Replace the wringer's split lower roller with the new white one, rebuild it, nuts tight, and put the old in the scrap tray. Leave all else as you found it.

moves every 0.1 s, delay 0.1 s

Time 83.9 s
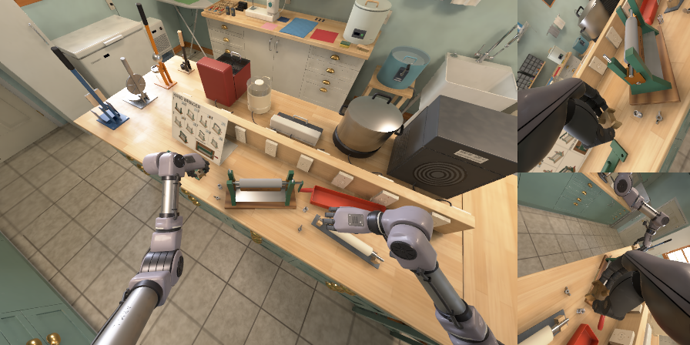C560 R569660285502596526400501505030t515525624i523570626m505570626r488566622l468565609e620624198 L431676351486598514421497439030t515475624i523430625m505430625r488435621l468436609e432640253 E500560

R503556496t501509498r500499500 L493545501502486501500
R501555499501501499500t501510498 L494544502502486502500
R501555500500500499500 L496545501501486502500
R500555500499499499500r500499500 L495544501501487501500
R500555501497498499500 L495542501501489501500
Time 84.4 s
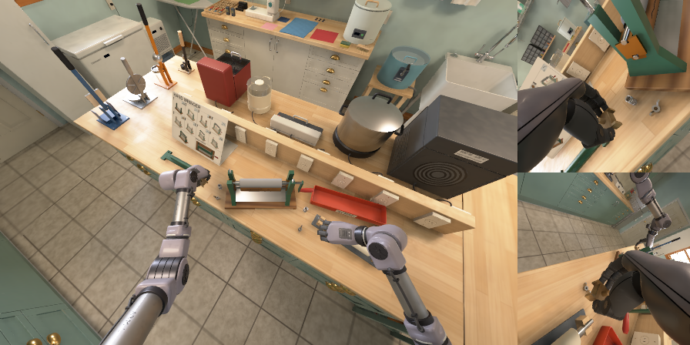C560 R570689283501596528400500505030t515525624i523570626m505570626r488565622l468565609e598642192 L427699351481598511439497421030t515475624i523430625m505430625r488435621l468436609e436642250 E500560

R500555501496497499500 L497539501501491501500
R499549501497497499500 L499532501501495501500
R500540500498498500500 L501525501501498501500r500500501
R500530500499499500500 L501517500
R501520500 L502511500
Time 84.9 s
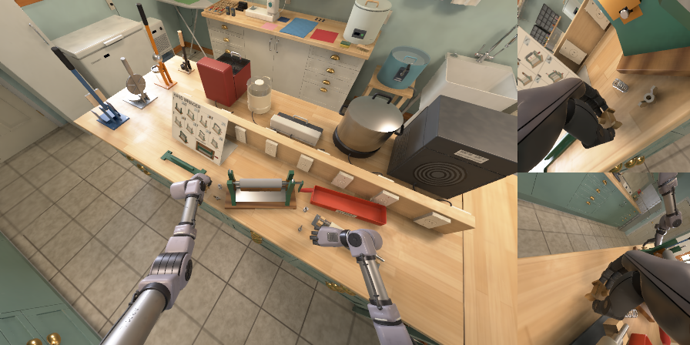C560 R570714283500597523400500501030t515525624i523570626m505570626r488565622l468565609e584649198 L426716352479597510448498414030t515475624i523430625m505430625r488435622l468436609e437640254 E500560

R500512500 L501508500t501492499r500502499
R500509500t501507498i500496499m500496498 L501507500t501494499i500504500
R500505500
L500501500r500501500
Rm500497499 Lm500502499r500499500
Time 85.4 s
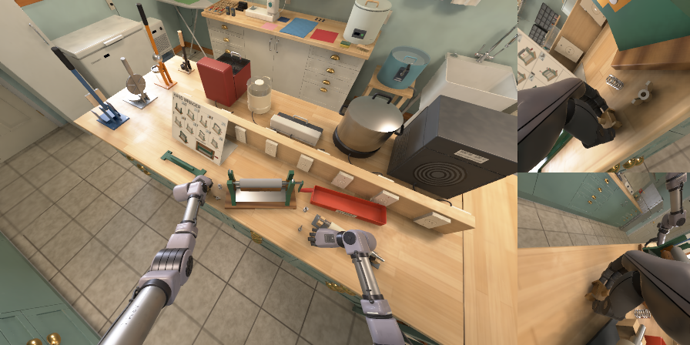C560 R570720283501597523400501500030t515525624i523570625m505570625r488565622l468565609e583650200 L426719352479597510448498414030t515476624i523430626m505430625r488435621l468436609e438639256 E500560

hold
Rt500507499i500497500 Lt500494499i500503499r499500500
Rt500503500i500499500m500499500 Lt500498500i500501500m500501500
Rt500499500i500500499m500500499 Lt500501500i500499500m500500501
Ri500501500m500501500r500501500l500501500 Lm500499500r500499500l500499500
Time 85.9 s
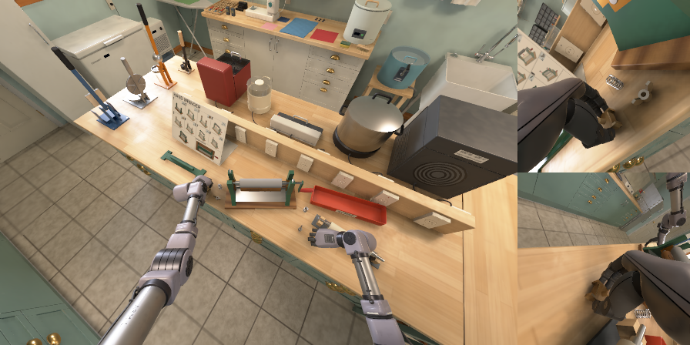C560 R570720283501597523400501500031t515524624i523570626m505570625r488565622l468565609e583650199 L426719352479597510448498414031t515476625i523430626m505430625r488435621l468436609e438639256 E500560

Rt500499500i500501500 Lt500501500i500499500
Ri500501500m500501500r500502500l500502500 Lt500501500i500499500m500499500r500498500l500498500
Rt500498500i500502500m500503500r500503500l499503500 Lt500502500i500498500m500497500r500497500l499497500
Rt500494500i501506500m500506500r499508500l498507500 Lt500506500i501494500m500494500r499493500l498493500
Rt500494500r499510500l498510500 Lt500508500i501492500m500491500r499489500l497488500
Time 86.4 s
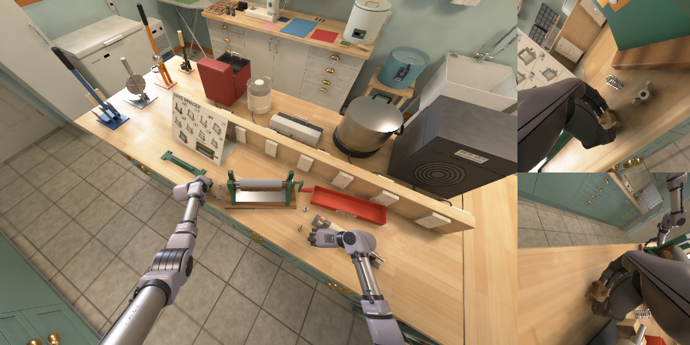C560 R570720283501597523400501500038t515521624i523574625m505574625r487569622l467569609e583650199 L426719352479597510448498414038t515479625i523427626m505426625r487431621l468432609e438639256 E500560

Rr499509500l498509500 Lt500510500i501490500m500489500r499488500l497485500
Rl499506500 Lt500510500i501491500m500490500r499487500l497487500
Rt500499500 Lm500494500
Lm500498500
Ll500499500
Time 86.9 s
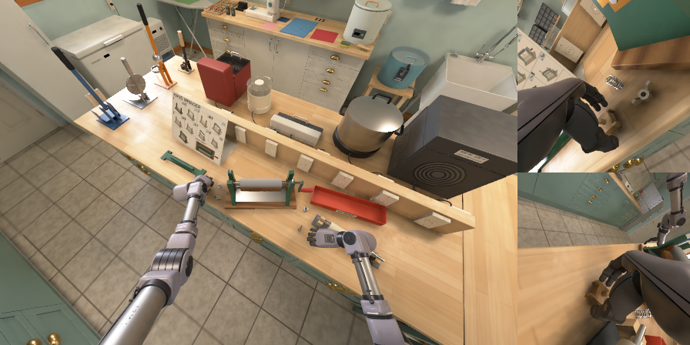C560 R570720283501597523400501500046t515517624i523577625m505577625r486577622l465578609e583650199 L426719352479597510448498414061t515491625i524415626m505414625r486416622l464415609e438639256 E500560

hold
R500493500 L500493500
R500483500 L500484500
R503473502502500500500 L501473498500499499500
R506466504504500500500 L502465494500497498500
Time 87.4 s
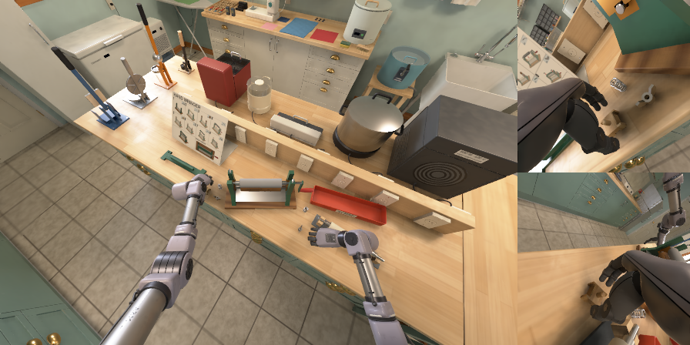C560 R570713284501597524400501501046t515517624i523577625m505577625r486578622l465578609e585649198 L426713352479597510449498414062t515492625i524415626m505415625r486415621l464414609e438641252 E500560

R513462509509500500500 L506459487499493495500
R519462514514500500500 L510458479498489493500
R524463516517500501500 L513458474498487491500
R525463517519500501500 L513458473498487490500
R525464518519499501500 L512458473497487490500
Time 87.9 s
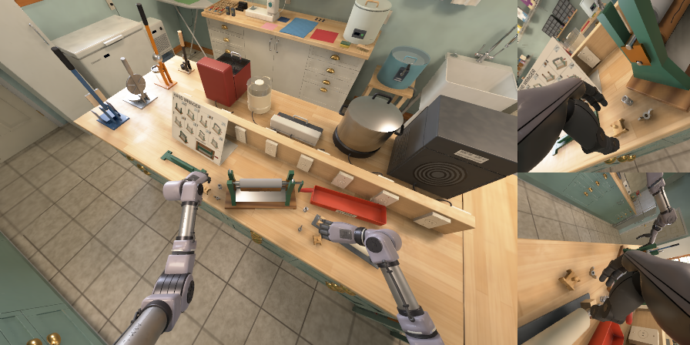C560 R581691292501587550400501501046t515517624i523577625m505577625r486578622l465578609e607635192 L432688339492600505467502405062t515492625i524415626m505415625r486415621l464414609e439649237 E500560

R525465518519499500500 L512458473497487490500
R525465518518500500500 L512459473497486490500
R524466517518500501500 L512460473497487490500
R523468518518500501500 L511461475497488491500
R521471516516500501500 L511465478497489492500
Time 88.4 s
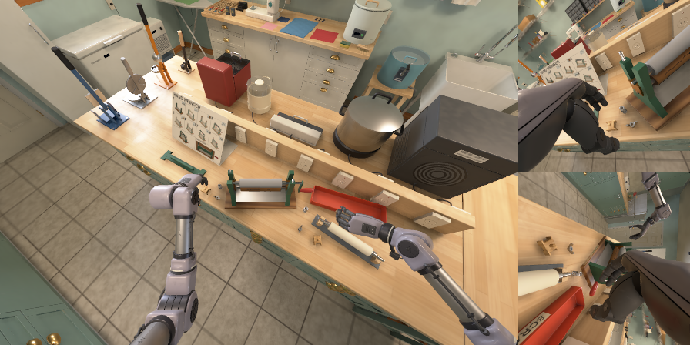C560 R593674302500568573400500501046t515517624i523577625m505577625r486578622l465578609e629609194 L438669326507600501489502401062t515492625i524415626m505415625r486415621l464414609e443652228 E500560

R516478512512500500500 L508473483498491494500
R512484509509500500500 L506480488499493495500
R506491505 L503489492
R503496502502500500500 L501496497499499499500
hold
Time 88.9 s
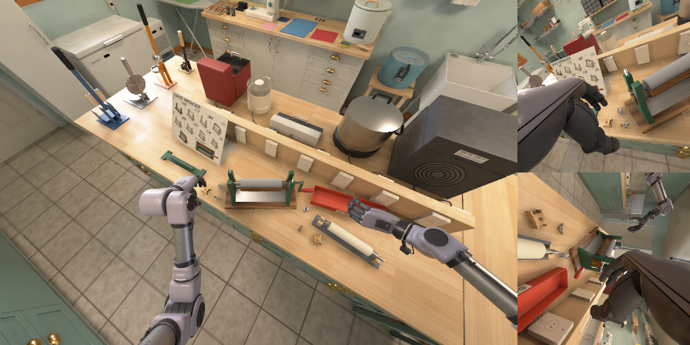C560 R599666306501557582400500501046t515517624i523577625m505577625r486578622l465578609e636595200 L441660320514599501499501400062t515492625i524415626m505415625r486415621l464414609e447652227 E500560

hold
R499500500
hold
B501499500
B503492500
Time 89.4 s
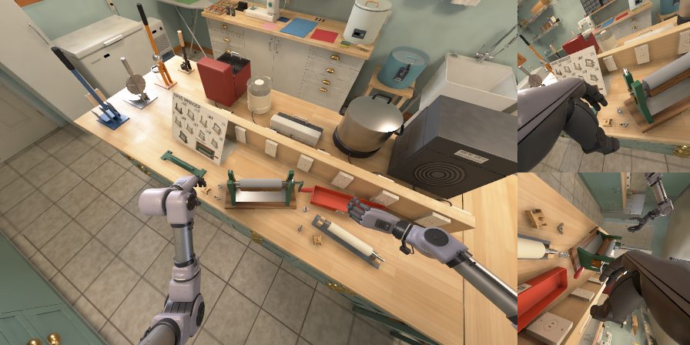C560 R599666306501557582400500501046t515517624i523577625m505577625r486578622l465578609e636595200 L441660320514599500499500400062t515492625i524415626m505415625r486415621l464414609e447652227 E500560

B507480500
B512468500
B516458500
B519450500
B521443500
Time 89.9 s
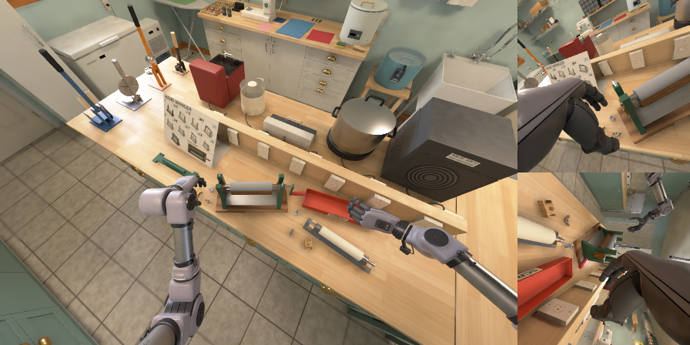C560 R605663307499557582400500499046t515517624i523577625m505577625r486578622l465578609e645592201 L447656318514599501501500400062t515492625i524415626m505415625r486415621l464414609e455649226 E500560

B523440500
L500500500 B524438501
B523439501
B521443500
B519449500
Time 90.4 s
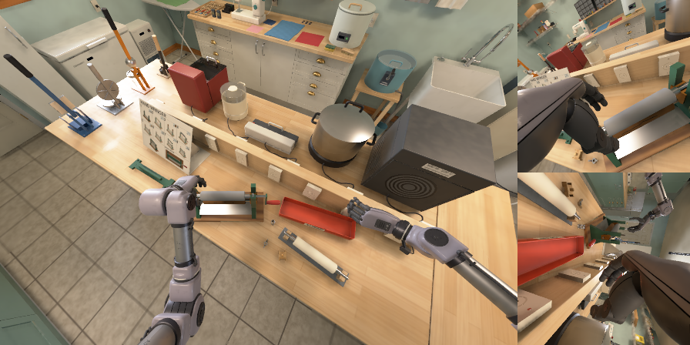C560 R602666309500557582400500500046t515517624i523577625m505577625r486578622l465578609e641595203 L445660321514599500501500400062t515492625i524415626m505415625r486415621l464414609e452652228 E500560

B517457500
B513466500
B509477500
B504489500
hold
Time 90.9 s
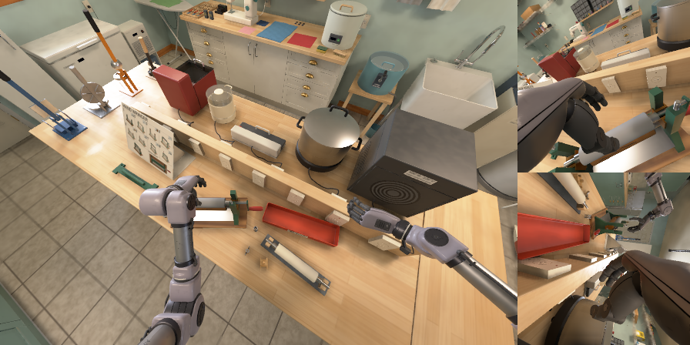C560 R600665305500557582400500500046t515517624i523577625m505577625r486578622l465578609e638595199 L442659319514599500500500400062t515492625i524415626m505415625r486415621l464414609e449652226 E500560

hold
hold
hold
L500509500
L499520500
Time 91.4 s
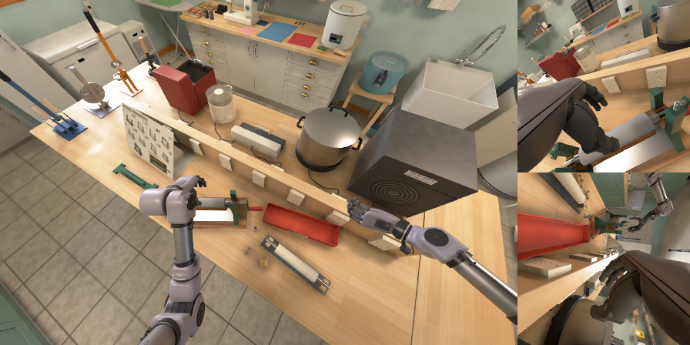C560 R599665305500557582400500500046t515517624i523577625m505577625r486578622l465578609e637594198 L441660318514599500500500400062t515492625i524415626m505415625r486415621l464414609e448652225 E500560

L499529499
L499533499
L500533499
L500529500500500500500
L500522500
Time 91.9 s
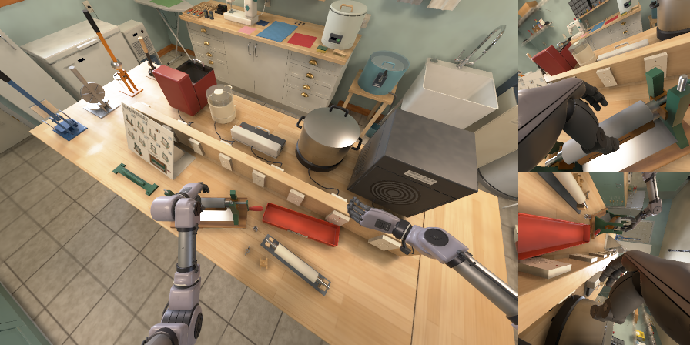C560 R599665305500557582400500500046t515517624i523577625m505577625r486578622l465578609e637594198 L441677318514599500500500400062t515492625i524415626m505415625r486415621l464414609e447653218 E500560

L500516500
L500513499
L500512500
hold
L500502500
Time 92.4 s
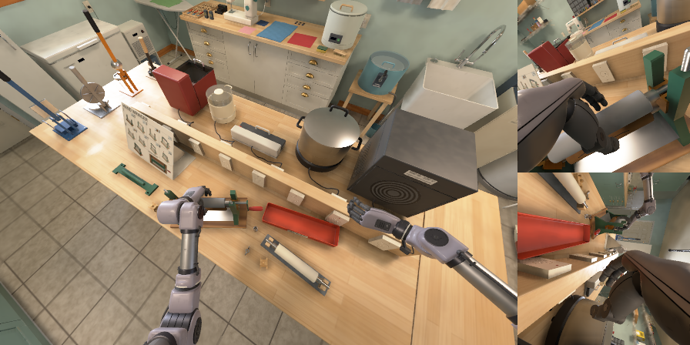C560 R599665305500557582400500500046t515517624i523577625m505577625r486578622l465578609e637594198 L441683318514599500500500400062t515492625i524415626m505415625r486415621l464414609e446653216 E500560

hold
L500500500
Lt500499500m500502500r500502500l500501500
Lt500495500i500503500m500505500r500505500l501505500
Lt500492500i499506500m500509500r501509500l502508500
Lt500489500i499509500m500511500r501511500l502510500
Lt500489500i499510500m500511500r501511500l502510500
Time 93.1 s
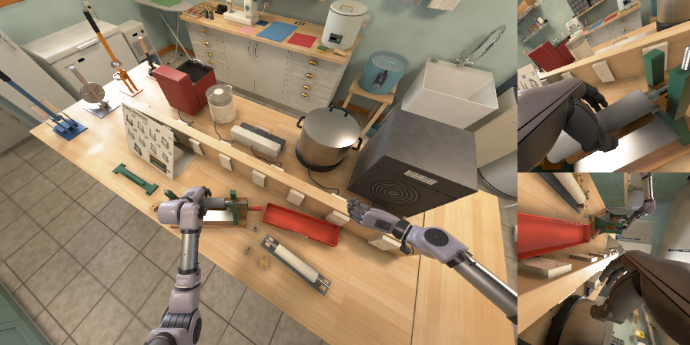C560 R599665305500557582400500500046t515517624i523577625m505577625r486578622l465578609e637594198 L441683318514599500500500400049t515485625i523420626m505423626r487423622l466422610e446653216 E500560

Lt500490500i499511500m500505500r500505500l502509500
Lt500502500i499507500m500500499r500499500l501504500
Lt500499499i500503499m500502499r500501500l500499500
Lt501486497i499508498m500505499r500502499l500500499
Lt502472493i499514496m500509498r500503499
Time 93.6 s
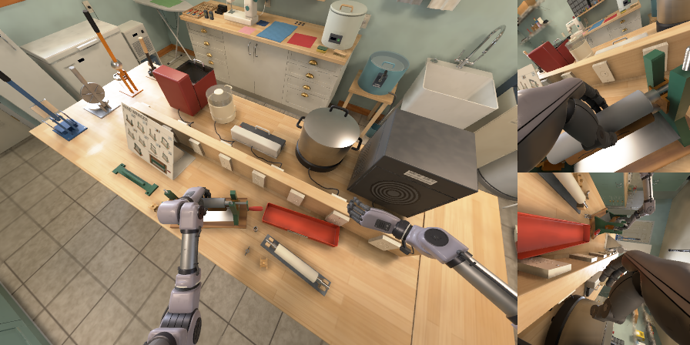C560 R599665305500557582400500500046t515517624i523577625m505577625r486578622l465578609e637594198 L441683318514599500499500400039t515481624i523427626m505427625r487427622l467428609e446653216 E500560

Lt503464489i498519495m500511497r500505499l500502500
L500497499t503466489l500503500
L500493500i498520495m500511497
L500488501i498519495
L500481501t504468490l500502500
L499474501t503470491i499517495m500510497
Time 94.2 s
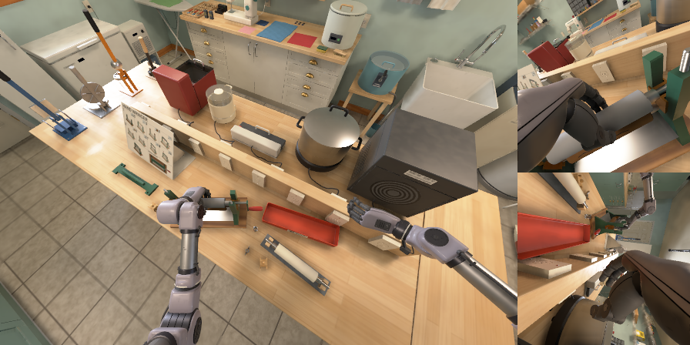C560 R599665305500557582400500500046t515517624i523577625m505577625r486578622l465578609e637594198 L441681318514599500499500400037t515480624i523428626m505427625r487427622l467429609e447653217 E500560

L499466501t503472492i499516496m500509497
L499462502t502474493i499515496m500508498l500501500
L500463502t502475494i499514497r500503499
L500465501t502476494
L500466501t502477494i499513497
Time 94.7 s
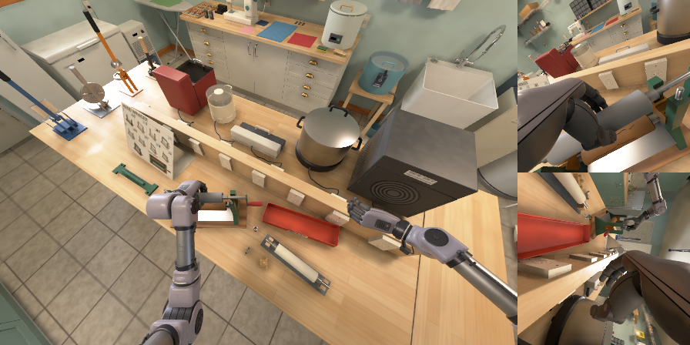C560 R599665305500557582400500500046t515517624i523577625m505577625r486578622l465578609e637594198 L441664318514599500500500400038t515481625i523428626m505428626r487427621l467429609e447652224 E500560

L499470501m500507498
L499476500t501478495r500502500
L500485500t501476494
hold
hold
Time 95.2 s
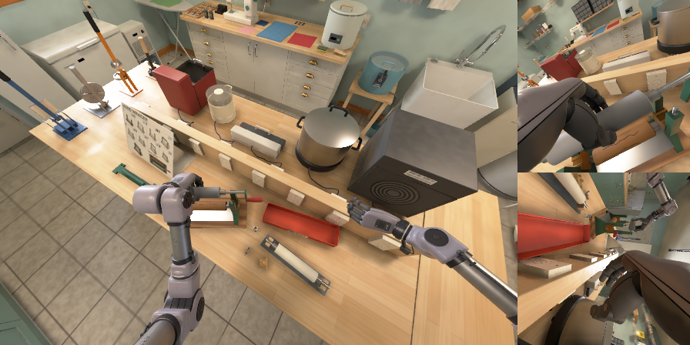C560 R599665305500557582400500500046t515517624i523577625m505577625r486578622l465578609e637594198 L441653318514599500500500400038t515481625i523428626m505428626r487427622l467429609e448651229 E500560

hold
L496489500500503500500
L492479498500506500500
L486469496500509500500
L483463495500512500500
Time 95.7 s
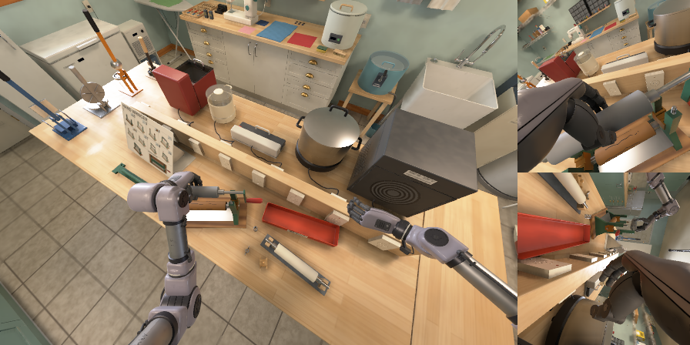C560 R599665305500557582400500500046t515517624i523577625m505577625r486578622l465578609e637594198 L439648317514599499494500400038t515481624i523428626m505428626r487427622l467429609e439650232 E500560

L479457494500513500500
L477455493500514499500
L474454491500515499500
L472456490500515500500t502475494r500504499l499501500
L471458490500515500500
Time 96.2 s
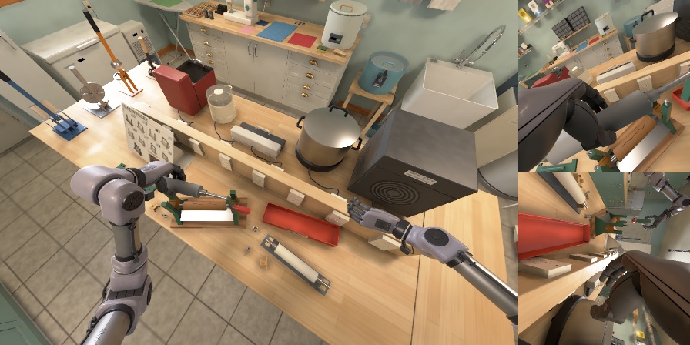C560 R599665305500557582400500500046t515517624i523577625m505577625r486578622l465578609e637594198 L428627313513599496469500405038t515481624i523428626m505428626r487427622l467429609e397634235 E500560

L471459489499514499500
L469458488499514499500
L468459489500514499500
L471462490500513499500
L474466492500511499500
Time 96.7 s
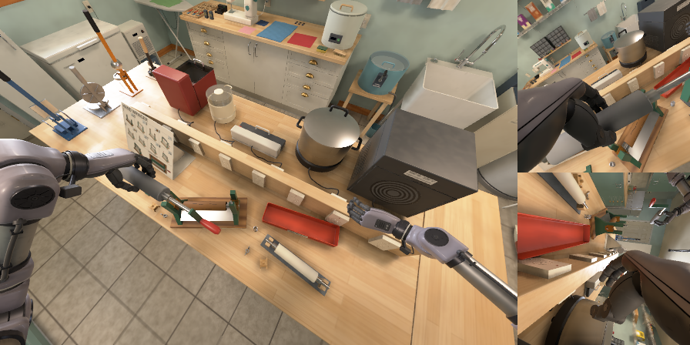C560 R599665305500557582400500500046t515517624i523577625m505577625r486578622l465578609e637594198 L412607307511599492445499417038t515481625i523428626m505428626r487427622l467429609e365597225 E500560

L480474494500509499500l499501500
L485482496500506499500l499501500
L492490498500503499500l499501500
L497495499t502476494l499501500
Ll499501500
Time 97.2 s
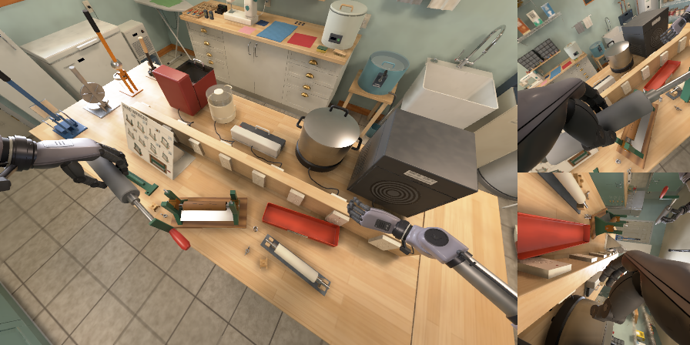C560 R599665305500557582400500500046t515517624i523577625m505577625r486578622l465578609e637594198 L405598304511599491435500424038t515481625i523428626m505428626r487427622l467429609e361587222 E500560

Ll499501500
Lt502475494l499501500
Ll499501500
Ll499501500
L499498500l499501500
Ll498501500
Ll498501500
Ll498501500
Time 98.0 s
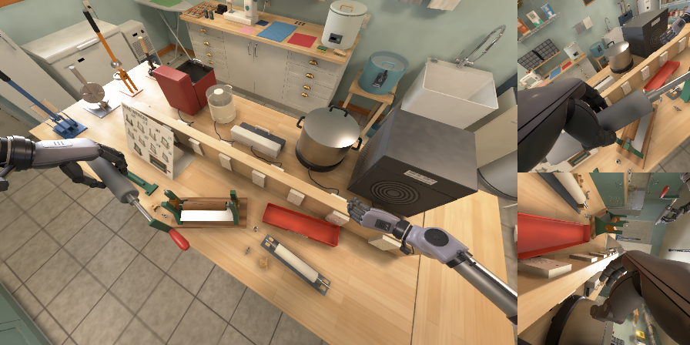C560 R599665305500557582400500500046t515517624i523577625m505577625r486578622l465578609e637594198 L404598304511599491435500424038t515481625i523428626m505428626r487427622l467429609e361587221 E500560

Ll498501500
Ll498501500 B500502500
Ll498501500 B499507500
Ll498501500 B499515500
Ll498501500 B498523500
Ll498501500 B497531500
L499498500l498501500 B497537500
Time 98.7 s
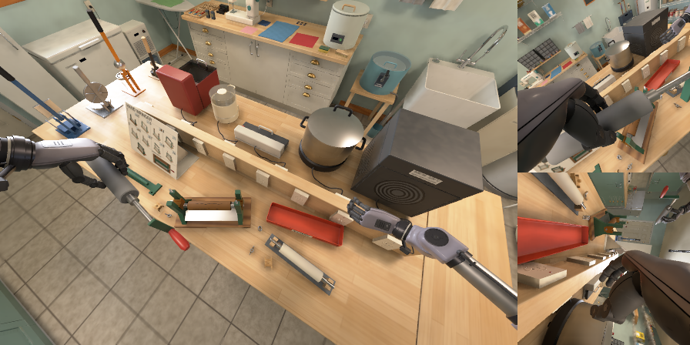C560 R599664305500557582400500500046t515517624i523577625m505577625r486578622l465578609e637593199 L404596303511599491436500423038t515481625i523428626m505428626r487427622l467429609e361585220 E500560

Ll498501500 B496544500
Ll498501500 B496550500
Ll498501500 B495555500
Lr500503499l498501500 B495560499
Ll498501500 B494565499
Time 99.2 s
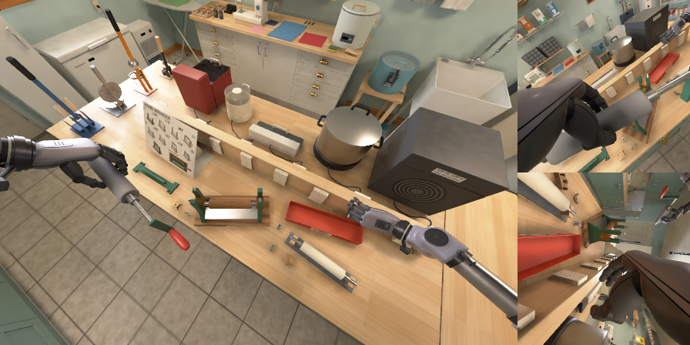C560 R592665306500557582400500500046t515517624i523577625m505577625r486578622l465578609e630594200 L397598304511599491436500424038t515481625i523428626m505428626r487428621l467429609e354586222 E500560

Ll498501500 B494568500
Ll498501500 B494570500
Ll498501500 B494573500
Ll498501500 B494574499
Ll498501500 B494572500
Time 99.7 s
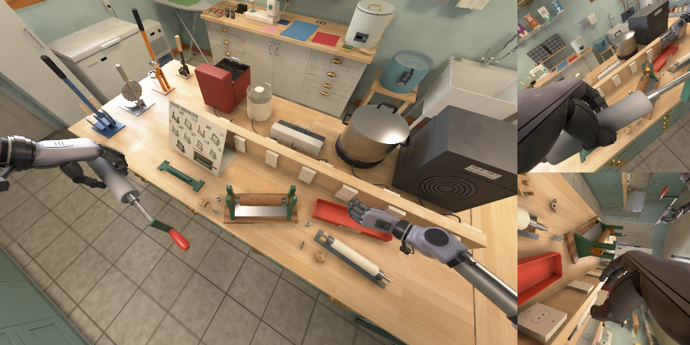C560 R596665306498557582400500498046t515517624i523577625m505577625r486578622l465578609e636594200 L401597300511599491437500422038t515481625i523428626m505428626r487427621l467429609e360586217 E500560

Ll498501500 B494571500
Ll498501500 B493572500
Ll498501500 B494569499
Ll498501500 B494565499
Lr500502500l498501500 B495559500
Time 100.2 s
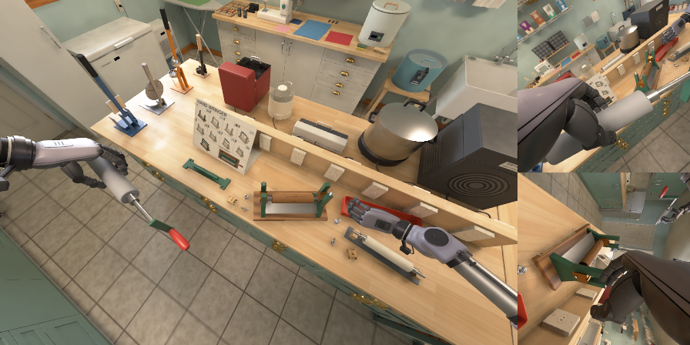C560 R597662307499557582400500499046t515517624i523577625m505577625r486578622l465578609e636591201 L402594303511599491436500423038t515481625i523428626m505428626r487427621l467429609e360583220 E500560

Ll498501500 B495555500
Ll498501500 B496551500
Lr500503499l498501500 B496544500
Ll497501500 B497537500
Ll497501500 B497531500
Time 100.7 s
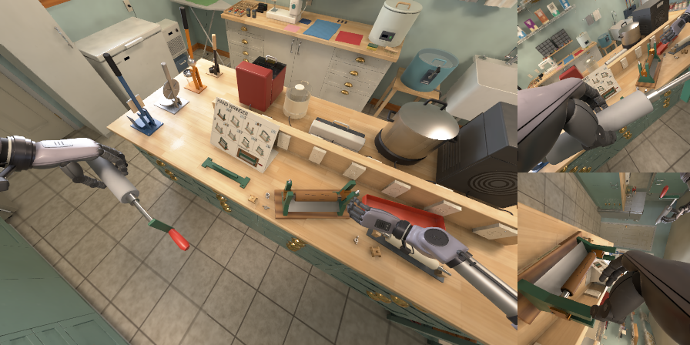C560 R594669305500557582400500500046t515517624i523577625m505577625r486578622l465578609e634598199 L400601304511599491435500424038t515481625i523428626m505428626r487427621l467429609e358590221 E500560

Ll497501500 B498523500
Ll497501500 B498515500
Ll497501500 B499507500
Ll497501500
Ll497501500
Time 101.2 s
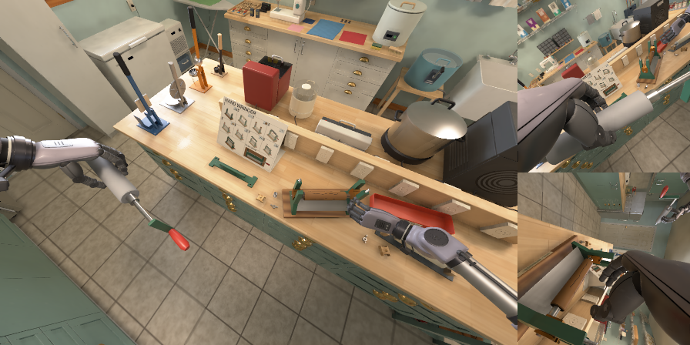C560 R600664306500557582400500500046t515517624i523577625m505577625r486578622l465578609e638593200 L405597305511599491435500424038t515481625i523428626m505428626r487427621l467429609e362585223 E500560

Ll497501500
Ll497501500
Ll497501500
Ll497501500
Ll497501500
Lt503476494l497501500
Ll497501500
Ll497501500
R502501502
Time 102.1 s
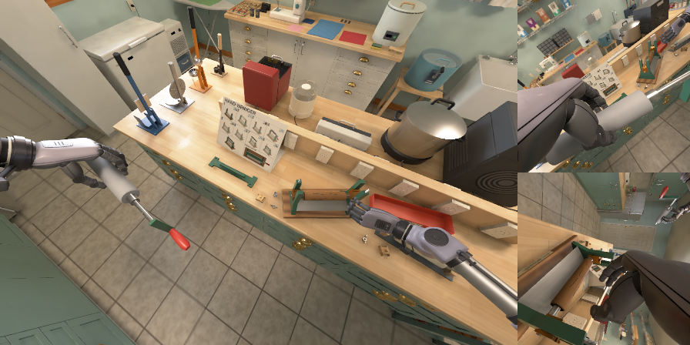C560 R600664306500557582400500500046t515517624i523577625m505577625r486578622l465578609e638593200 L405597305511599491435500424038t515481625i523428626m505428626r487427621l467429609e362585223 E500560

R510505506 Lt502475493r500502500l500501500
R519509510
R527514514
R529515515500499500500
R525513513 Lt502474493i499514496m500508498r500503499
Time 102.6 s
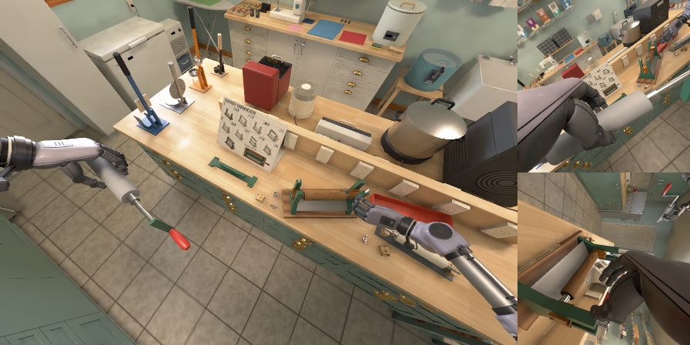C560 R610669312499557582400500499046t515517624i523577625m505577625r486578622l465578609e633605201 L405597305511599491435500424038t515481624i523428626m505427626r487427622l467429609e362585223 E500560

R518508509
R509504504
hold
Lt502473493i499515497l500501500
hold
R500502503
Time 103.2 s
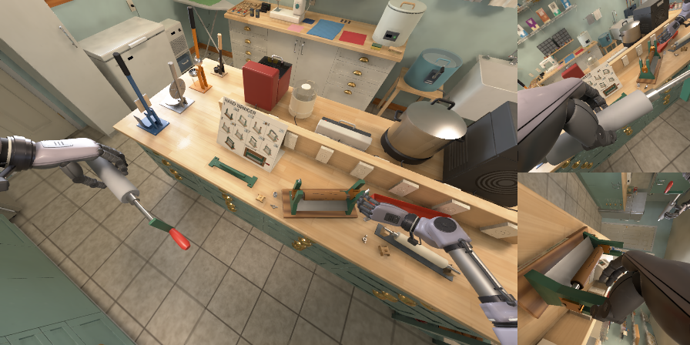C560 R615672314499557582400500499046t515517624i523577625m505577625r486578622l465578609e631609203 L405597305511599491435500424038t515480624i523428626m505427626r487427621l467429609e362585223 E500560

R499508508500501500500 Lt501474493i499515496
R499515515
R499521521500501499500 Lt501475494i499514497
R499523523
R499520520
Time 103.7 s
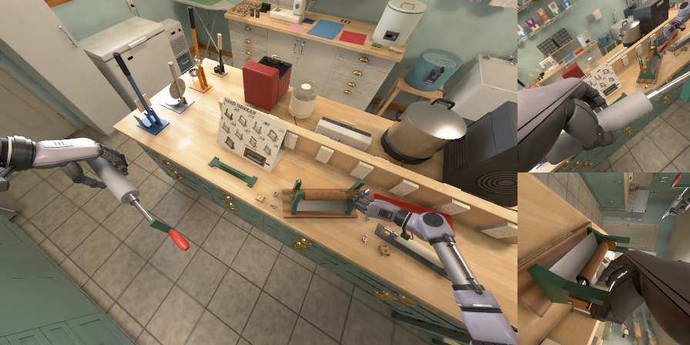C560 R615680322500557582400500500046t515517624i523578625m505577625r486578622l465578609e621623211 L405597305511599491435500424038t515481625i523428626m505428626r487427621l467429609e362585223 E500560

R499516516 Lt502476494i499513497m500507498r500502500
R500512512 Li500513497
R500510510 Lt502477494i500512497
R500509509 Li500512497
R500507508 Li500512497r500503499
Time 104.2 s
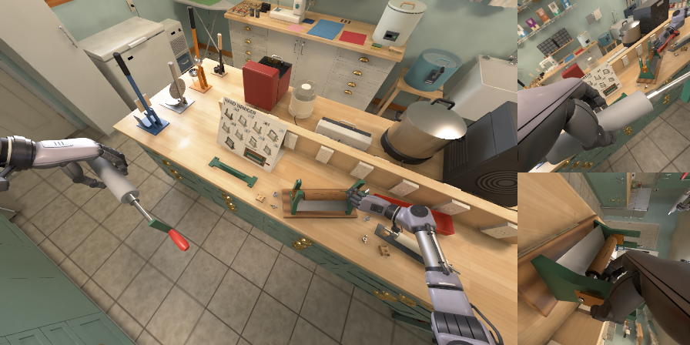C560 R615687328501557582400501500046t515517624i523577625m505577625r486578622l465578609e614629220 L405597305511599491435500424038t515481625i523428626m505428626r487427622l467429609e362585223 E500560

hold
R500501501500500500500 Lt502475494i500513497
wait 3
Rt500501500i500499500r500499500l500499500
Rt500505500i500496500m500496500r500496500l501496500
Rt500508500i499492500m500493500r501492500l502492500
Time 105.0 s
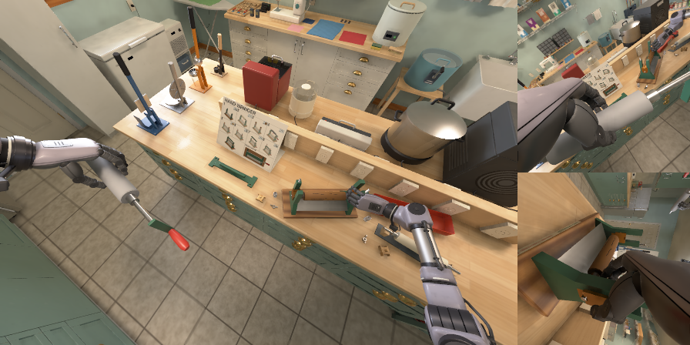C560 R615688329501557582400501500045t515517624i523577625m505577625r487577622l466578609e613630221 L405597305511599491435500424038t515481625i523428626m505428626r487427621l467429609e362585223 E500560

Rt500510500i499490500m500490500r501490500l502490500
Rt500502500i500499500m500499500r500495500l501495500
Rt500508498i500496499m500499499r500496500l501497500
Rt501516496i500493498m500498499
Rt502519495i499490498m500495499
